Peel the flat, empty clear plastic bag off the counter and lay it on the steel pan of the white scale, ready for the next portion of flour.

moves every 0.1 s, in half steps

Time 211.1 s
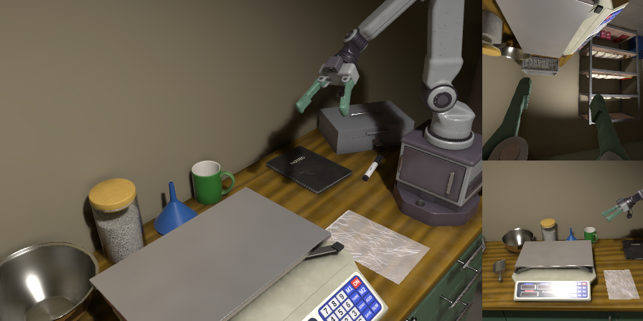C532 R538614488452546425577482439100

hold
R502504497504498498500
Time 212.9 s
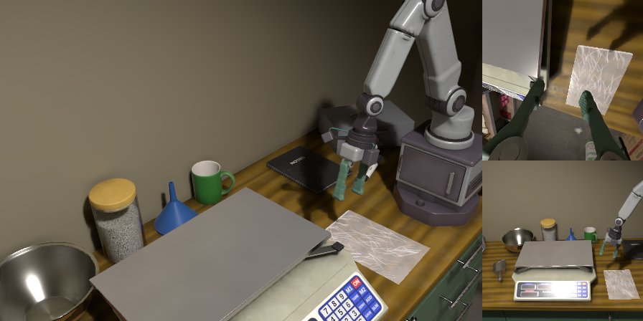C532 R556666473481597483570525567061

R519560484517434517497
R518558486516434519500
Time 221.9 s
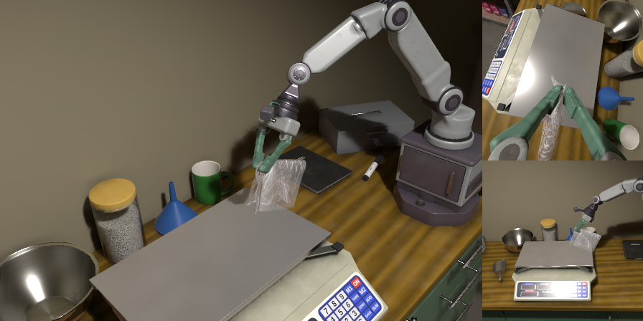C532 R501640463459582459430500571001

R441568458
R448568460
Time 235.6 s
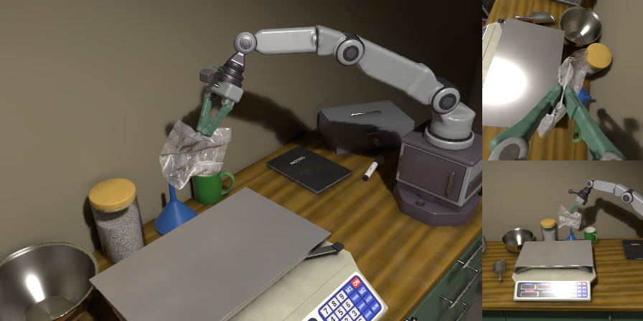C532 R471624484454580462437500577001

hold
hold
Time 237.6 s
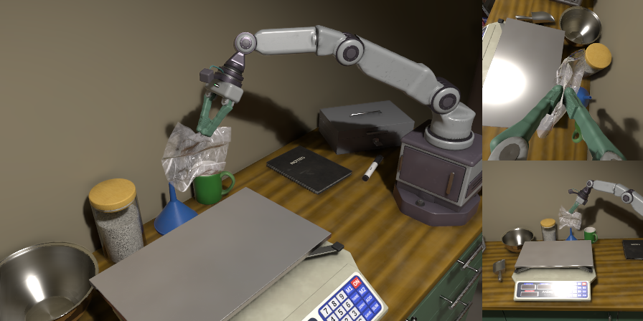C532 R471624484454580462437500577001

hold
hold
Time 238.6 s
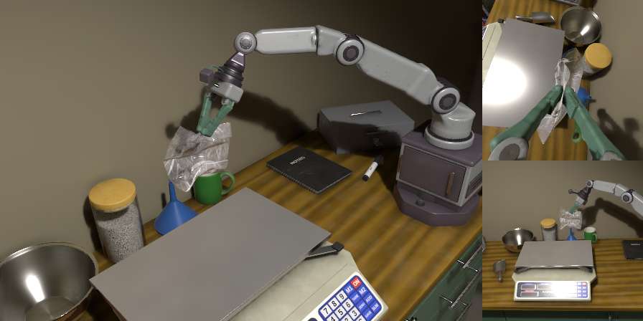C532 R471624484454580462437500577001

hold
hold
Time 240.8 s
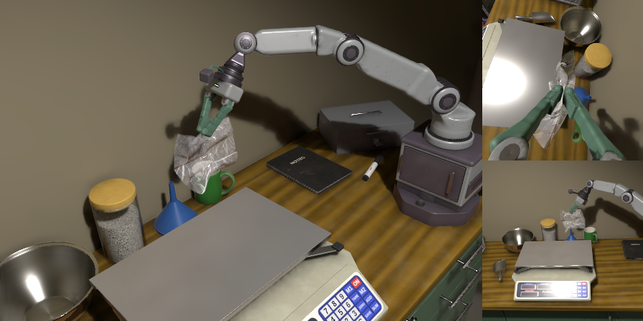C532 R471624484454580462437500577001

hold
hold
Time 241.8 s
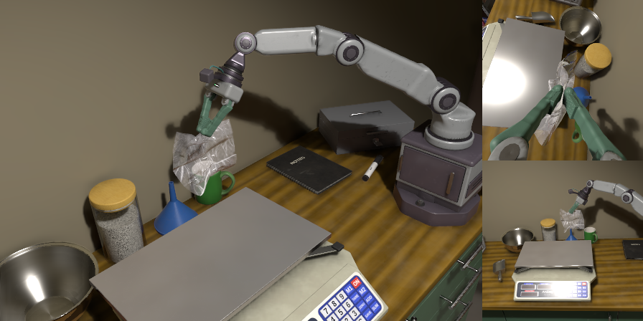C532 R471624484454580462437500577001

R497508505
R492518511499502502500
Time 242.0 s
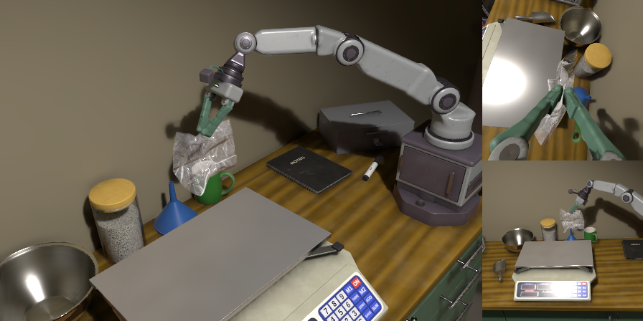C532 R471625484454580462437500577001

R486532520499504502500
R479544526499506502500
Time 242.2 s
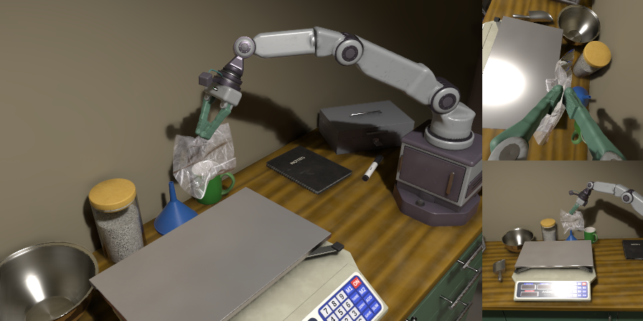C532 R469628486453580462438500578001

R480556528499506502500
R484562523499506502500
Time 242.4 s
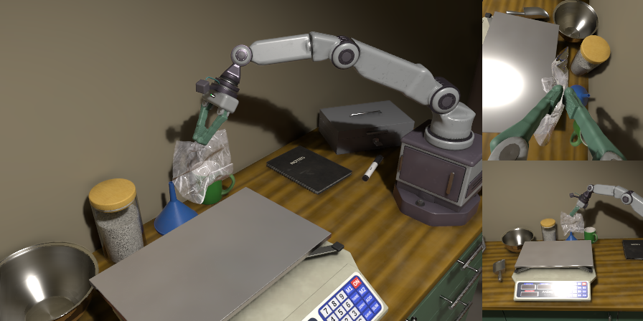C532 R467634489451579463440500580001

R491566513
R499566504500504500500
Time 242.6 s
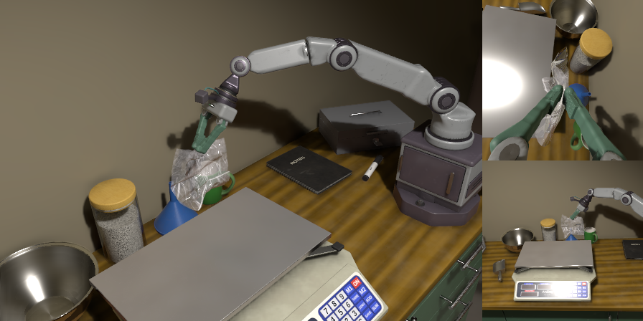C532 R465641491451579463441500581001

R509562491501502498500
R517554476
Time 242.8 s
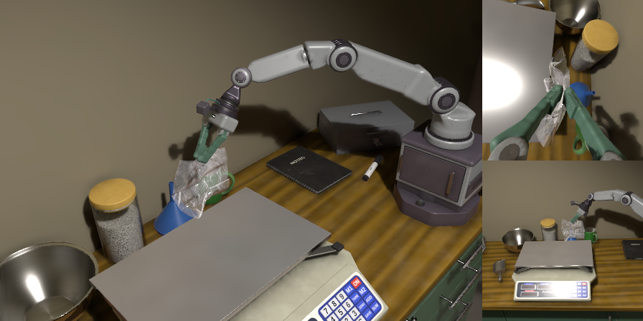C532 R466648490451579464442500581001

R530544462502498497500
R538532451502498497500
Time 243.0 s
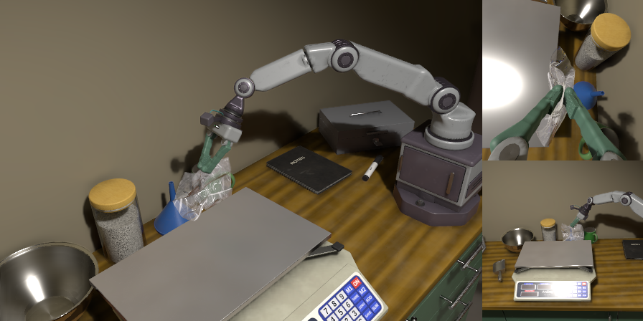C532 R469653486452580464441501581001

R542524444502498497500
R546520439502496497500
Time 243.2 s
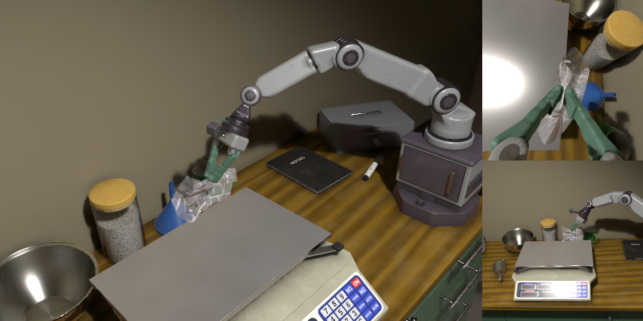C532 R474656481453581465441500581001

R547520438502494497500
R546524439502492497500
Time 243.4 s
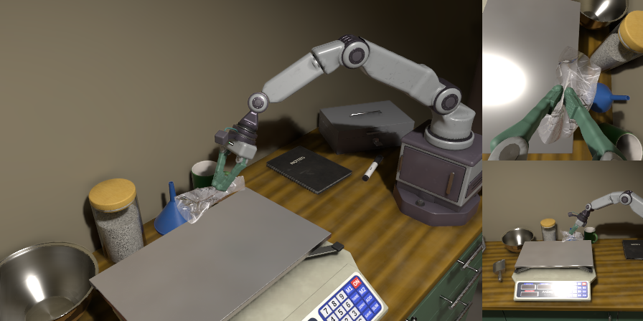C532 R479658474454581464439500579001

R545526441502492497500
R545528441503492495500
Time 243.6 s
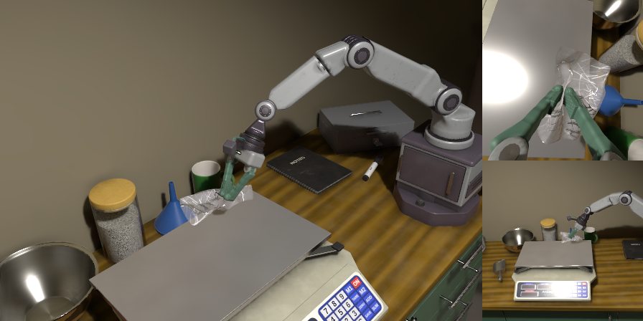C532 R484661467456582464437500577001

R544526443503492495500
R542526444502492497500
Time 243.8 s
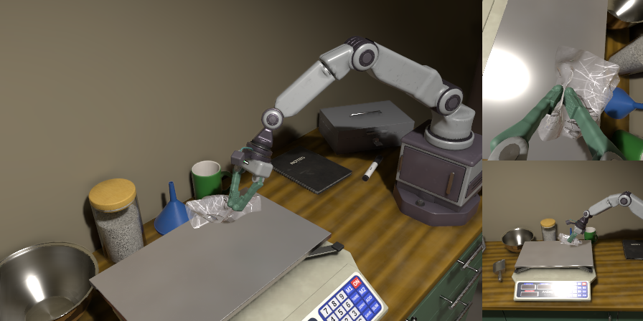C532 R488664461458583464435500576001

R543526447502492497500
R542526449502492497500
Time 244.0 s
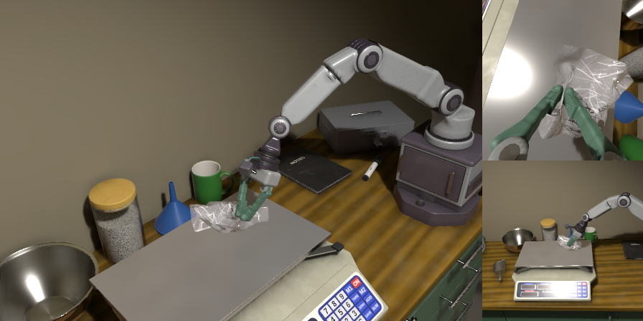C532 R493667455460584464432500574001

R541524450501494498500
R538520454500494500500
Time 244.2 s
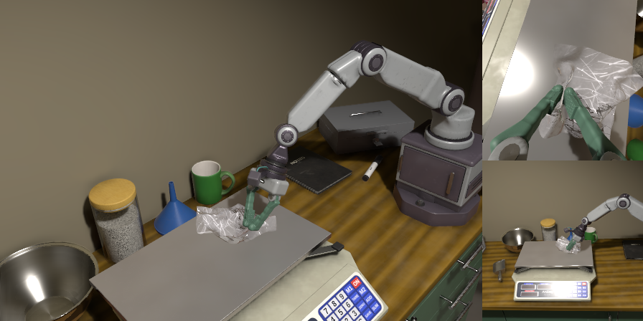C532 R497670450462585463431500572001

R534518460500494500500
R529514467500494500500
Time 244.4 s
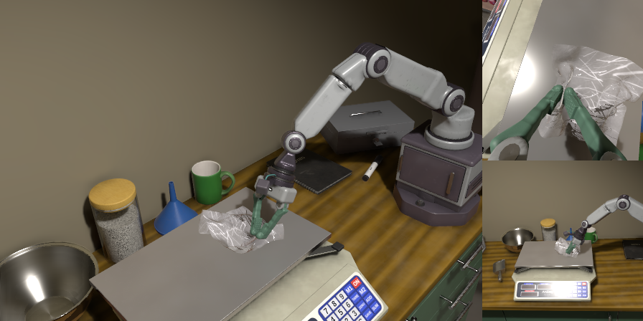C532 R501672445462585462429500570001

R521510474
R517508480500498500538
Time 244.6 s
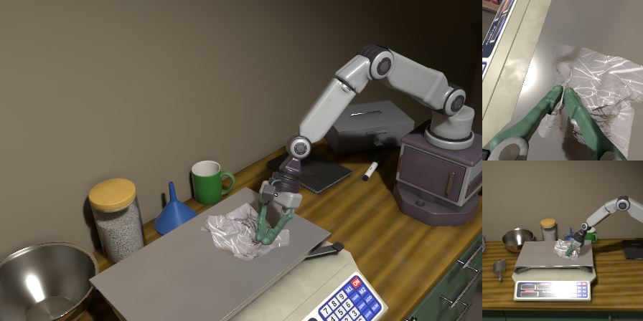C532 R504673442463585462428500569001

R507504490
hold
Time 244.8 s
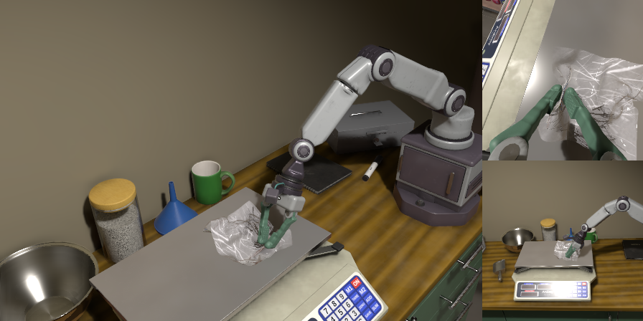C532 R505673441463585462428500569011

hold
R500500500
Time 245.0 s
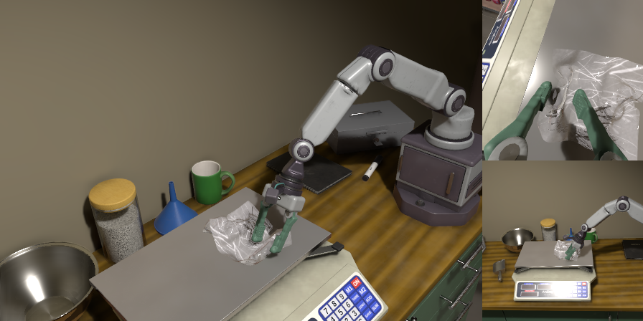C532 R505673441463585462428500569039

hold
hold
hold
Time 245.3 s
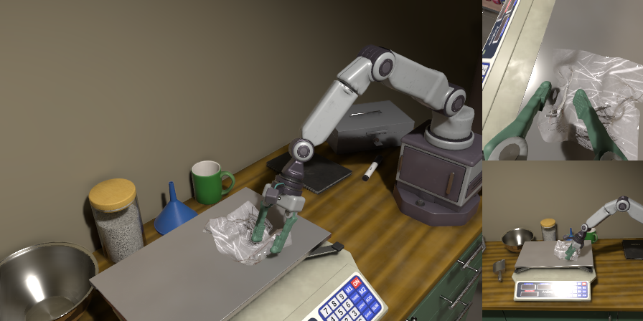C532 R505673441463585462428500569040

R500488500
R502474501500500500513
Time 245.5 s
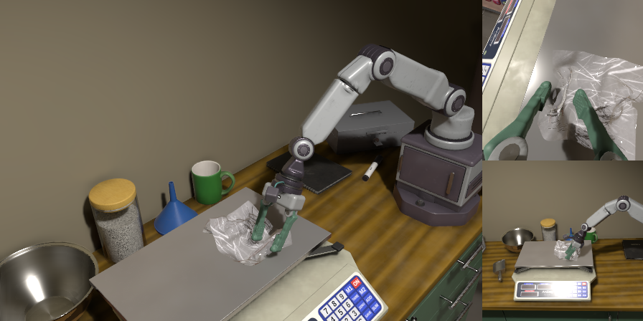C532 R505672441463585462428500569040

R507452507
R514432515501500498527
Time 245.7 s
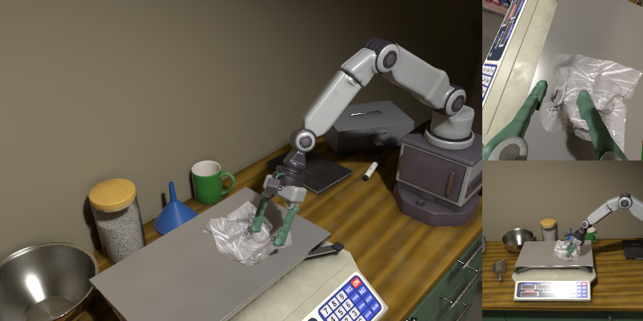C532 R506666442463585462428500569056

R527420527
R538416537
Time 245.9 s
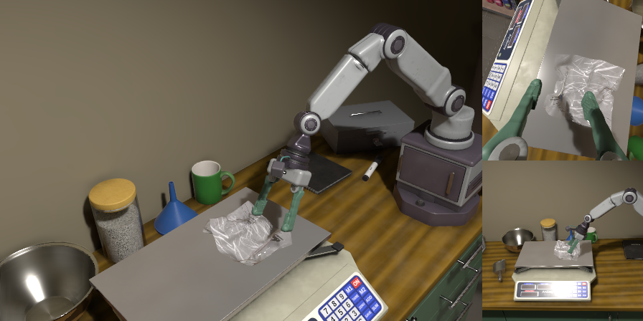C532 R509657445463585462428500569070

R541424542
R538440540
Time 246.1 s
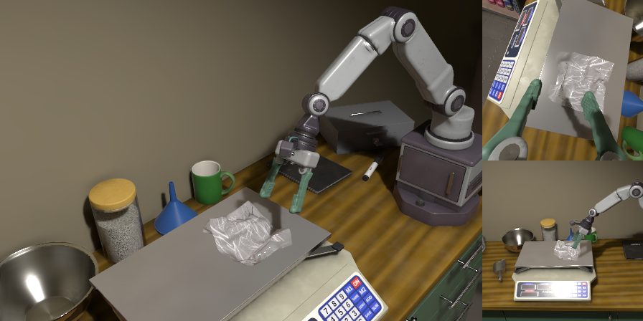C532 R514649450463585462428500569070

R529462528
R519478518
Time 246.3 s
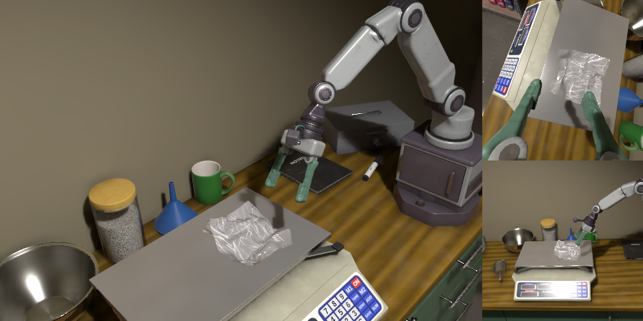C532 R516646452463585462428500569070

R510492510
R503498502
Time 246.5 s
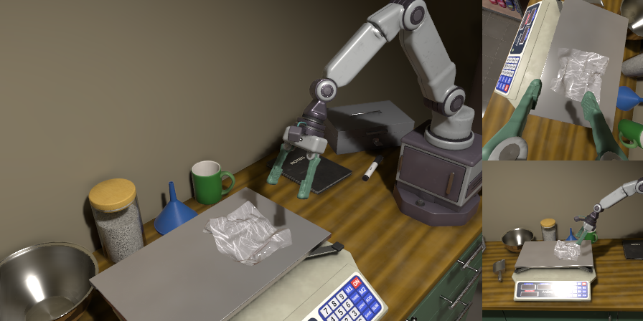C532 R517645453463585462428500569070

hold
hold
R500500500
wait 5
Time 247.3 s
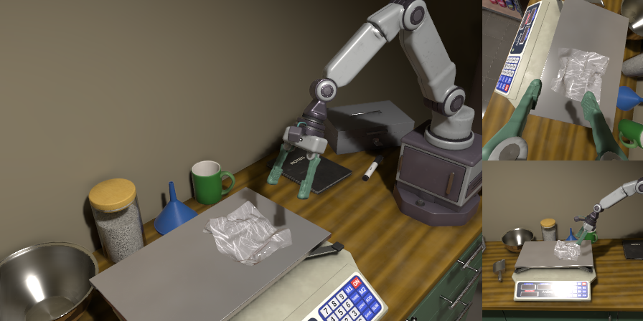C532 R517645453464585462428500569070

hold
hold
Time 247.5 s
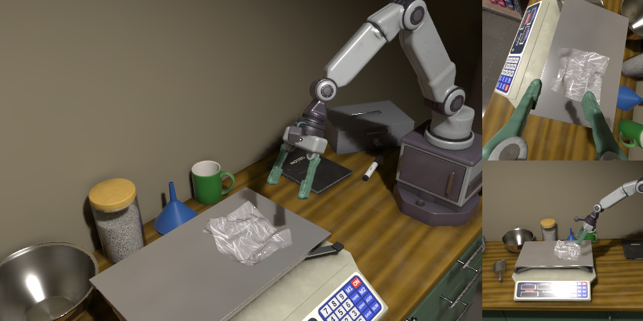C532 R517645453463585462428500569070

hold
hold
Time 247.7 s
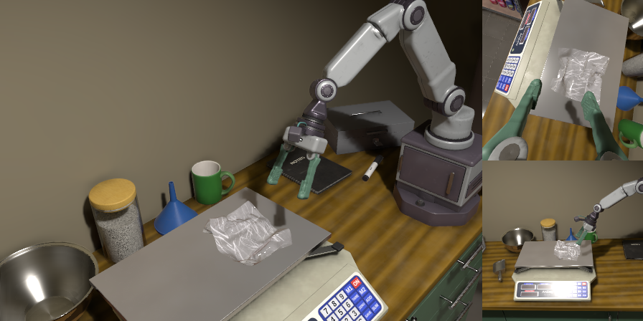C532 R517645453463585462428500569070

hold
hold
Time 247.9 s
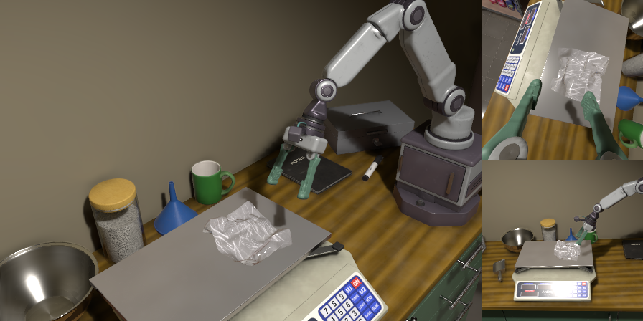C532 R517645453463585462428500569070

done
